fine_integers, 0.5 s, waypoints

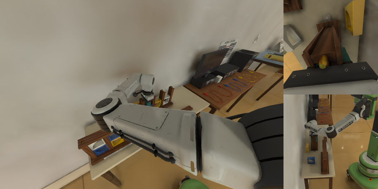R 701 -322 106, 0 0 -100, 87 -49 0, 38. Base. Head -60 41. Camera 485 122 644, 38 -65 -66, -86 -50 0
70102,-32220,10624,-27071,-15906,-66,3846,0,0,0,-10429,7189

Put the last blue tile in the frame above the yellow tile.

70339,-31515,21345,-27260,-15543,-142,3846,2,22,0,-10413,7194
